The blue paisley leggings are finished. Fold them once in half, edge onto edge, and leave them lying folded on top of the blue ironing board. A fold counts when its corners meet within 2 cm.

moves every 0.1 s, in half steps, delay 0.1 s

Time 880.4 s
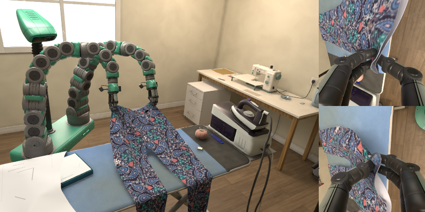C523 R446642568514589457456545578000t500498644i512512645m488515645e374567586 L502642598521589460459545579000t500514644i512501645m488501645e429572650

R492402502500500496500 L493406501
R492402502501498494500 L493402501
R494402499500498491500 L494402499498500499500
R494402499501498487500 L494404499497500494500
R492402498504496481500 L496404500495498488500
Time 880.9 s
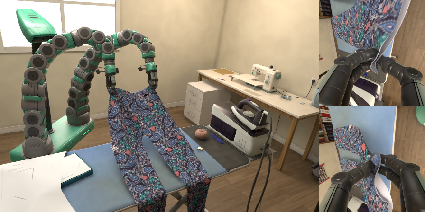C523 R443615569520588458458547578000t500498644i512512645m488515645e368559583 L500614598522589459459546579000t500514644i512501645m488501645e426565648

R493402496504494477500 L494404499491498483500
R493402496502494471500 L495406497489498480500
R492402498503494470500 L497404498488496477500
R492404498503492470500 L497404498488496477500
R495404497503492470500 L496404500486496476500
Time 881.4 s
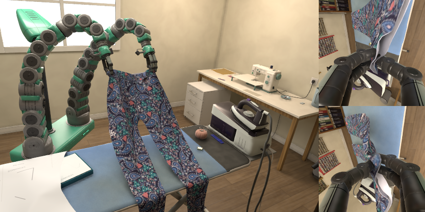C523 R441588568543582463466552578000t500498644i512512645m488514645e354553578 L499587598538579453466559573000t500514644i512501645m488501645e418559649

R497404498505494471500e462482474 L496404502486496476500
R496404500505494471500 L494402503487496474500
R497404498505492471500 L495404502485496473500
R495404497505492471500 L496408500485496471500
R495404497508492470500 L497408501483496470500
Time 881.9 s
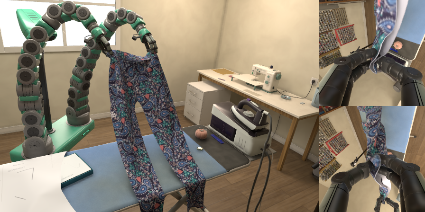C523 R441561568566569471475556579000t500498644i512512645m488514645e346549572 L498560598557562445480575563000t500514644i512501645m488501645e409554652

R497414498507492472500 L497416501485496471500
R498424499505494475500 L498426499487496474500
R500442500505496480500 L497444501489496480500
R501462498503496486500 L499460502491498483500
R498478499500498491500 L499480502
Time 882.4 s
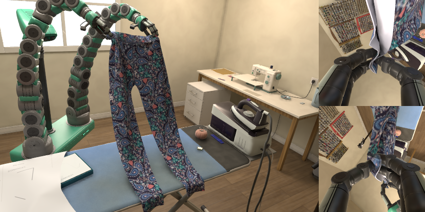C523 R441540568581555479483556581000t500498644i512512645m488514645e343547569 L498540598570540442496584553000t500514644i512501645m488501645e402552655

L500492500498498496500
hold
L500500500498500499500
hold
hold
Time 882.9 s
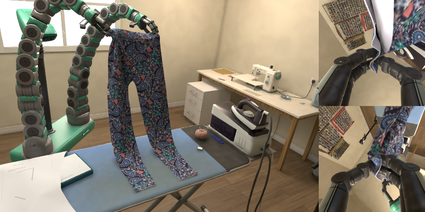C523 R441538568582553479484557581000t500498644i512512645m488514645e342547569 L498538598572537441498586552000t500514644i512501645m488501645e401552655

hold
hold
hold
hold
hold
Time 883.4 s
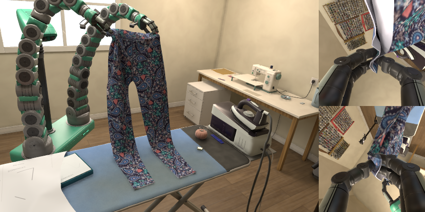C523 R441538568582553479484557581000t500498644i512512645m488514645e342547569 L498538598572537441498586552000t500514644i512501645m488501645e401552655

hold
hold
hold
hold
hold
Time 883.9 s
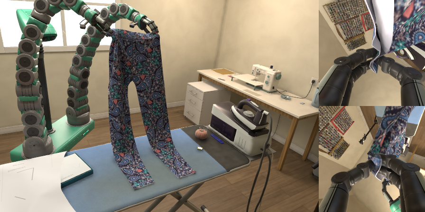C523 R441538568582553479484557581000t500498644i512512645m488514645e342547569 L498538598572537441498586552000t500514644i512501645m488501645e401552655

hold
hold
hold
hold
hold
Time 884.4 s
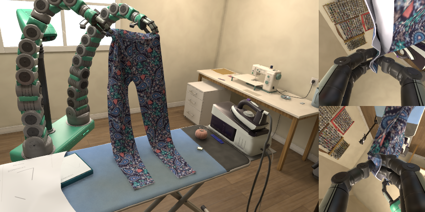C523 R441538568582553479484557581000t500498644i512512645m488514645e342547569 L498538598572537441498586552000t500514644i512501645m488501645e401552655

hold
hold
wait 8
R499514502501500503500 L499512502505500503500
R497530505502500508500 L500528504511498509500
R495546509501500514500 L501544507517496514500
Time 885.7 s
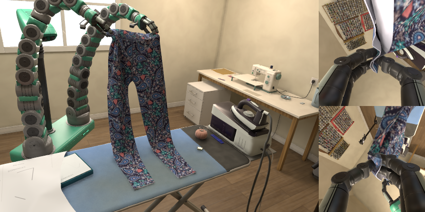C523 R440541568581554479483556581000t500498644i512512645m488514645e342548569 L498540599571540442496584554000t500514644i512501645m488501645e402552654

R495560509501500519500 L500558509521496519500
R495572509503502523500 L497572510524496523500
R497580510504502525500 L498578508526496524500
R498582508503502527500 L500580504526496524500
R497580505504502525500 L501580503526496524500
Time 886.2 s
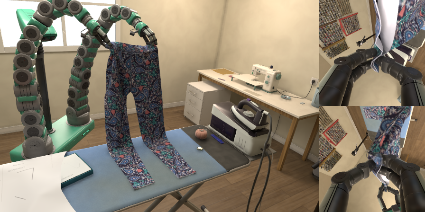C523 R439560570569569480474550582000t500498644i512512645m488514645e343549569 L497559601563563456480569570000t500514644i512501645m488501645e406553648

R501576503504500525500 L502578501522496522500
R502574501504500525500 L501576498519498520500
R504572498505502524500 L504574498513500517500
R504568493504502521500 L506568494510500515500
R510566483504500521500 L510566483508500514500
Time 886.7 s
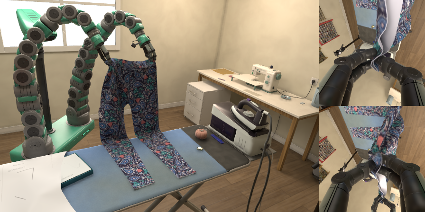C523 R439581570552584482465540585000t500499644i512512645m488514645e349550566 L497581601551580469468551579000t500514644i512501645m488501645e410555642

R518564469503500523500 L517566470507500511500
R523564456503502523500 L524564458506500510500
R525560448504502521500 L528560451506500510500
R527558440504500518500 L534560444504500509500
R531558437504500518500 L536562440504500509500
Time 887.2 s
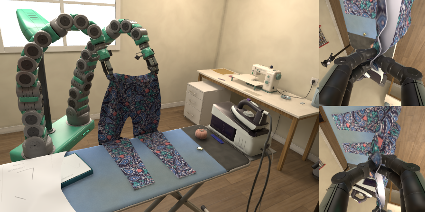C523 R444599559534593485458529586000t500499644i512512645m488514645e363553557 L503599591543587474463543582000t500514644i512501645m488501645e422562631

R532558435505502516500 L535560439503500506500
R531560437503502515500 L535562439502500505500
R528560442503500515500 L533560443
R526560446504500514500 L531560449
R525560448504500514500 L529562452500500500500
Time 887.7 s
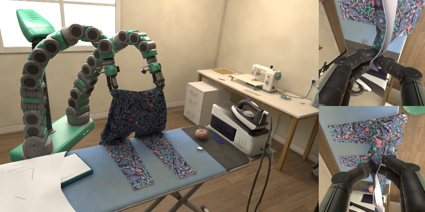C523 R452616543519598489455519587000t500499644i512512646m488514645e378558546 L513616575537590476460538583000t500514644i512501645m488501645e434571618

R525562448505500515500 L529560452
R527562449506500513500 L528560451498500499500
R524560449506500510500 L525560452
R525560448507500508500 L528562451497502501500
R527560449507500508500 L528562451
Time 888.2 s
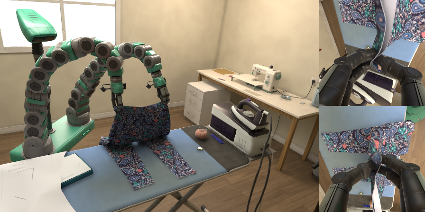C523 R459633529507600495453508588000t500499644i512513646m488514645e393566534 L520632561537590476460539583000t500514644i512501645m488501645e442581609

R527562449507500508500 L528562451
R524560449508500507500 L528560451
R525560448506500506500 L529562450
R525560448506500506500 L528558451498500496500
R525560448507500504500 L528558451498498495500
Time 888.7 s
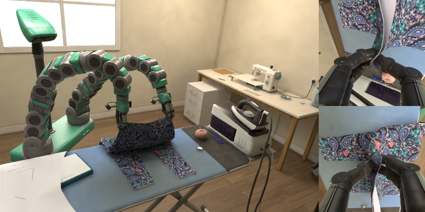C523 R466650514499600502453497588000t500499644i512513646m488514645e406577523 L528650547536590475461539583000t500514644i512501645m488501645e451594598

R527560449508500502500 L526562450499498493500
R527562449508500502500 L526562450499500490500
R524558449508500502500 L526558450498500487500
R523554456506500501500 L522552457497500489500
R520544461505500498500 L519544462499500490500
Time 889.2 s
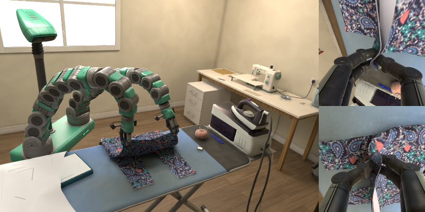C523 R473667500495599511453488588000t500499644i512513646m488514645e418591513 L535666534543587475463542583000t500514644i512501645m488501645e455606588

R514530471505500498500 L515532474499498493500
R510522483 L510518483498498495500
R505510491 L506506494
L501502498
hold
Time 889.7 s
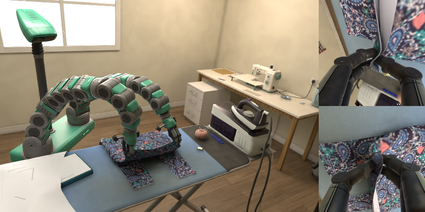C523 R476673495495599514453485587000t500499644i512513646m488514645e422595509 L538672528547585475464544582000t500514644i512501645m488501645e456610585

hold
R500500500
hold
L503500499
R502502492 L507500492497502498500
R507508483 L512504486495502497500
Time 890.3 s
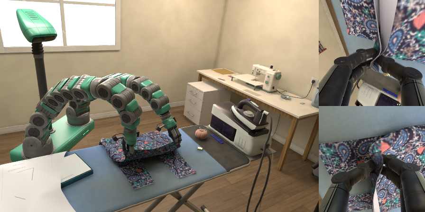C523 R476673494496599514453486587000t500499644i512513646m488514645e422596509 L539672527547584474465545582000t500514644i512501645m488501645e456611585

R512514475498500499500 L518510476492502498500
R515518469 L523514467489502496500
R518524464497500498500 L526522462487502495500
R520530461e523524483 L528526458486504492500
R518532460497500498500 L529526457487504490500
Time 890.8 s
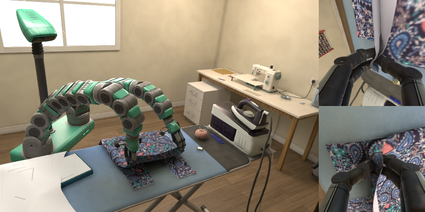C523 R481679485497599512453487587000t500499644i512513646m488514645e428602506 L545677518549579465468555578000t500514644i512501645m488501645e461619582

R518534460495500497500 L525528459490502490500
R519536462496500495500 L524534461492500491500
R518536464496502495500e511520476 L522532462493500489500
R515532469496500495500 L518532469494500490500
R511530476498500495500 L513534477496500491500
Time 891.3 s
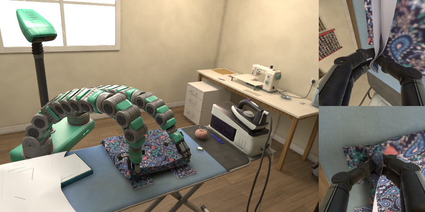C523 R485688475499600509453491588000t500499644i512513646m488514645e433609501 L551685508555573459473562574000t500514644i512501645m488501645e464631577

R509524484498500495500 L511526485498500492500
R505516487 L506518490498500495500
R502508492 L505510496
hold
hold
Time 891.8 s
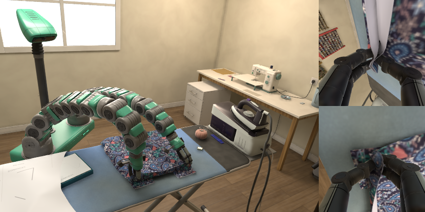C523 R487692473502600509453493588000t500499644i512513646m488514645e433612499 L553689505558570458475564573000t500514644i512501645m488501645e465634575

hold
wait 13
R495498509t500519487i500483492m500484493 L498486508t500480490i500514492m500516491
R491496516t500505495i500492497m500493497 L494476515500498500500t500490495i500501497m500502496
R492498514t500486500i500505500m500504500 L496480511t500504501i500484501m500484501
R494500506t500479502i500510501m500508502 Lt500510502i500479502m500477501
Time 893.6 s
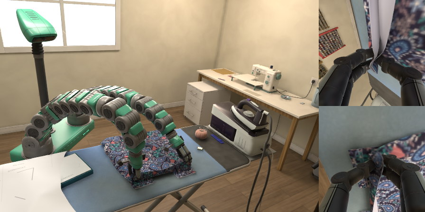C523 R486691474502600508453494588000t500497643i512512645m488514645e431609500 L552686507558570459475564573000t500513643i512499645m488499645e463630577

R501500494t500478502i500512502m500510502 L502498497498500499500t500513503i500478502m500477502
R508500486499500497500t500487501i500507501m500506501 L504498489496500495500t500508502i500487501m500488501
R509502484t500496500 L506498485497500494500i500495500
R508502482498500496500 L507500483496500495500
R510502478t500501500 L508500482494500494500t500499500i500501500
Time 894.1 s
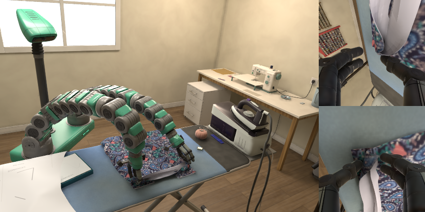C523 R487692472503600508453494588030t500475645i512522647m488523646e432611499 L553685505560567457477566571030t500524646i512477647m488477647e463632575

R512500479498500496500i500499500 L508500482495500493500
R512498479498502496500t500503499i500497499m500497499 L507498483497500494500
R508494482t500506499i500494499m500494499 L506494485496500495500
R504488489499500497500t500507499m500494499 L504484489
R499478497t500498501i500503501m500502501 L498474495
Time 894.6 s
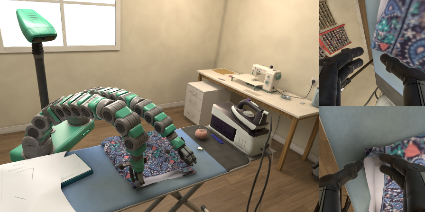C523 R490691466506600507454497588022t500479644i512519646m488519646e434613497 L555685500563563455480570569029t500523646i512478646m488477647e464635574

R494464503 L491464504
R488454509 L486456513
R484452516e475454504 L484452516
R482456520 L483454518
R483466518 L485464519500500500500
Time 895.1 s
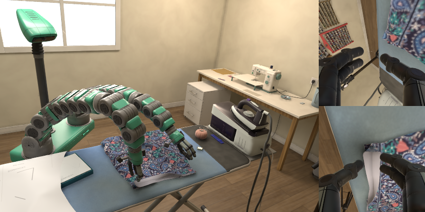C523 R487680469507600506453498588028t500477645i512522647m488522647e429604499 L552674503564562454480571568029t500523646i512478646m488477647e460625577

R489474515 L488480516
R493488508 L493488508
hold
hold
hold
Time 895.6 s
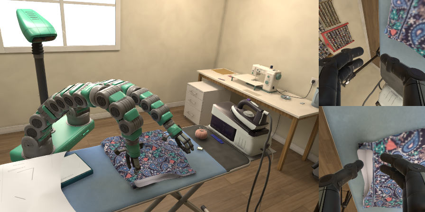C523 R485676471507600506453498588029t500476645i512523647m488522647e427601500 L550669505564562454480570568029t500523646i512478646m488477647e458621578

R534508521493500496500t500498500i500502500m500503500 Lt500502500i500498500m500498500
R567516540489500491500 L500500500501502498500
R573522546486500488500m500502500 L501500498499502497500m500499500
R561524539486500488500
R550524533486500488500 L500502500
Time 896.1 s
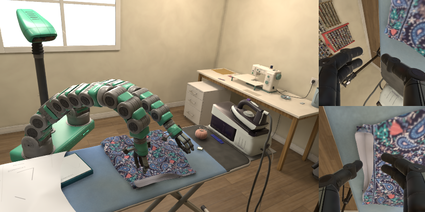C523 R497679479513599498454508588033t500475645i512524647m488524647e433602508 L550669505564561453482571568032t500525646i512476647m488476647e458621578

R541526525485500487500
R530532520486502488500 L500504500498500499500
R522536515488502489500
R516536509492500491500 L501504498
R512530502 L500506496
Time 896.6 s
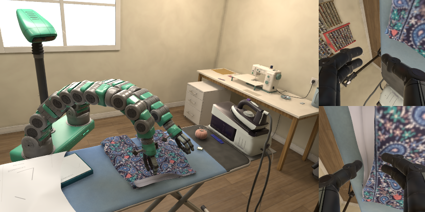C523 R507688484522596486456523587033t500475645i512525647m488524647e434604515 L550670505564561453482572568033t500525646i512476647m488476647e458621578

R512518491 L497514489
R514508480 L493522480498500499500
R515504469 L489534471
R515502462 L486544464499500497500
R508502461 L487546465
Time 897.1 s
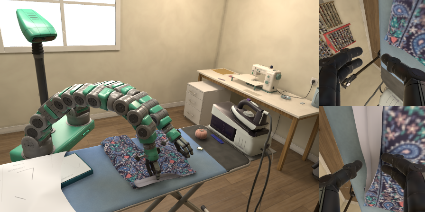C523 R511691479523596485456524587033t500475645i512525647m488524647e438609511 L549676500565560453482572567033t500525646i512476647m488476647e457626574

R498500462 L491544472
R484500468 L495542481
R469502473 L497536489
R461500476 L498526495
R457498475 L501518498
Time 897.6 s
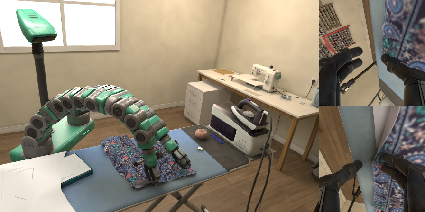C523 R507692470524596485456524586033t500475645i512525647m488524647e434608506 L547687494565560453483572567033t500525646i512476647m488476647e457633570

R456500477 L510510503
R457502478i500499499 L520502509
R461502480 L529500514
R466498483 L530500517
R475496488 L523500516
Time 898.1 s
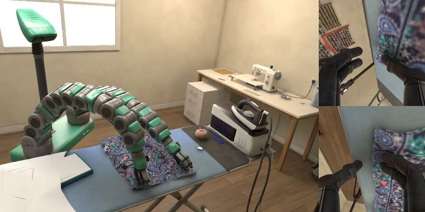C523 R495692464524596485456525586032t500475645i512523646m488524647e424603500 L552689496565560453483572567033t500525646i512476647m488476647e461636572

R482494495i500501501 L515496511
R487480502 L504480509
R486460508 L495460513
R477442519 L484444523
R471434527 L478434531
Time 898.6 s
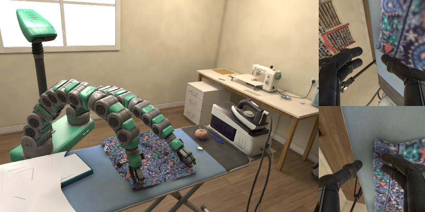C523 R490685464524596485456524586033t500475645i512524647m488524647e418597502 L553683500565559452483572567033t500525646i512476647m488476647e460630575

R472442525 L478438531
R479460520 L481458526
R490478510 L490474513
hold
R500498500 L500502500
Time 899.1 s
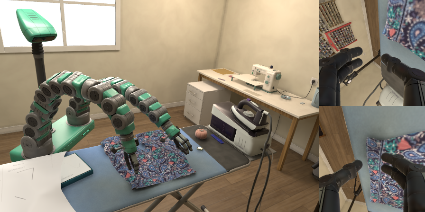C523 R485674470524596485456524586033t500475645i512524647m488524647e412590505 L549671506565559452483572567033t500525646i512476647m488476647e455619579

hold
L499506497
L495526476501500503500
L491546458
L491550456501498503500
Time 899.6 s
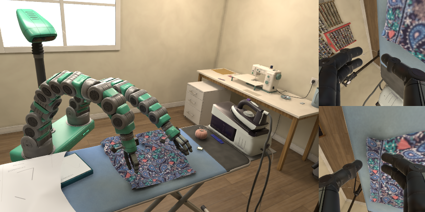C523 R485674470524596485456524586033t500475645i512524647m488524647e413590505 L548675502564561453482572567033t500525646i512476647m488476647e456624576

L493544464501500503500
L497546473502500504500
L501544482502500504500
L500532488
L498528495
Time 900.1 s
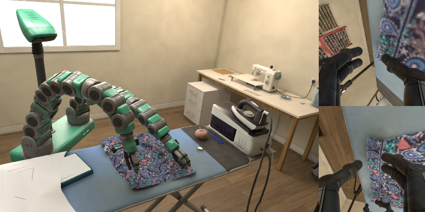C523 R485674470524596485456524586033t500475645i512524647m488524647e413590505 L547687495562563454479570569033t500525646i512476647m488476647e459634570

L499518497
L503506499
L509502505
L513502510
L517502514t500501500
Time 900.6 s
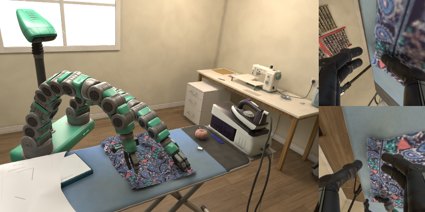C523 R485674470524596485456524586033t500475645i512524647m488524647e413590505 L548690495562563454479570569032t500525646i512476647m488476647e460636571

L517502514
L515502511t500502500
L509500508
L506500506t500502500
Lt500502500
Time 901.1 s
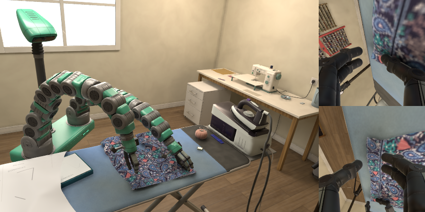C523 R485674470524596485456524586033t500475645i512524647m488524647e413590505 L551690498562563454480570569032t500525645i512476647m488476647e462637572

Lt500502500
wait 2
L502502504
L505502507
L506502510
L504500509t500502501
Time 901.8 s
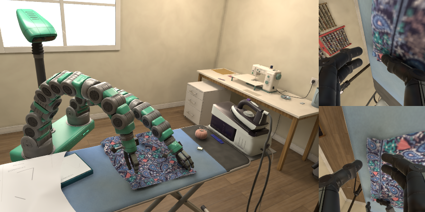C523 R485674470524596485456524586033t500475645i512524647m488524647e413590505 L552690499562563454479570569032t500525645i512476647m488476647e463637573

L502494504
L502486501
L498468503t500502501
L495450509t500499500
L487438518
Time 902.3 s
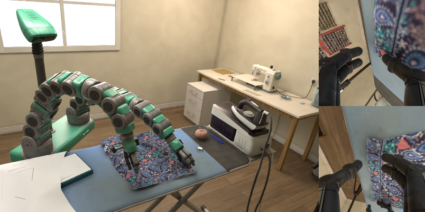C523 R485674470524596485456524586033t500475645i512524647m488524647e413590505 L552685500562563454480570569035t500527646i512476647m488476647e462632575

L482434524
L482442524
L486462520
L494482510502500501500
hold
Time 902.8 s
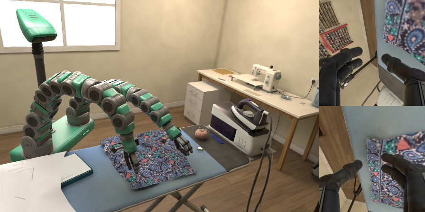C523 R485674470524596485456524586033t500475645i512524647m488524647e413590505 L548671506563563454480570568033t500526646i512476647m488476647e457620579

L500500500
hold
hold
hold
R486478520t500494500i500505500m500505500 L486478520t500505500i500495500m500495500
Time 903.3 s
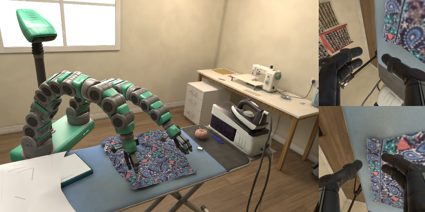C523 R485674470524596485456524586033t500475645i512524647m488524647e413590505 L548671506562564454480569569033t500526646i512476647m488476647e457620579

R472456542t500489500i500511500m500511500 L473454540t500511500i500489500m500489500
R466446547t500485500i500516500m500516500 L466446547t500515500i500484500m500484500
R466448547t500483500i500518500m500518500 L464446546t500517500i500482500m500482500
R467448546t500487500i500514500m500514500 L467446546t500513500i500486500m500486500
R469454542 L471450543
